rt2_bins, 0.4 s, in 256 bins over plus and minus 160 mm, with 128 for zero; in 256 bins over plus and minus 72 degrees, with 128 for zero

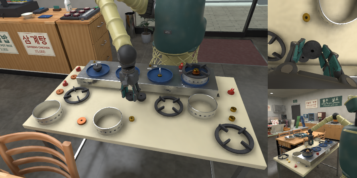R 811 23 84, 0 0 -100, 0 -100 0, 56. Base. Camera 1388 390 665, -67 -40 -62, -47 88 -6

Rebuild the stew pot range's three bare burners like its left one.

0 78 94 166 128 128 128 150 128 128 128
